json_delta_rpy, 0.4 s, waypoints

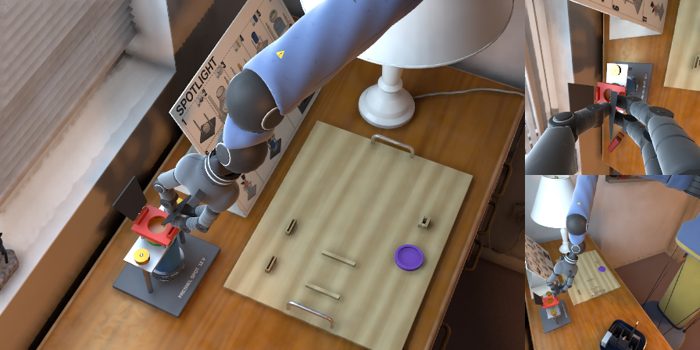R 871 -273 996, 48 3 -88, -88 7 -48, 0, tips 0 -12 176, 15 9 177, -15 7 178. Base. Camera 406 408 2222, 24 -53 -81, -92 -39 -1

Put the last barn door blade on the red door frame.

{"arm": {"position": {"x": -0.7, "y": -0.2, "z": -3.4}, "rotation": {"roll": -2.6, "pitch": 0.2, "yaw": 0.0}, "thumb": {"thumb_x": 0.0, "thumb_y": 8.9, "thumb_z": -3.2}, "index": {"index_x": 0.0, "index_y": -6.0, "index_z": -2.0}, "middle": {"middle_x": 0.0, "middle_y": -5.9, "middle_z": -2.3}}}
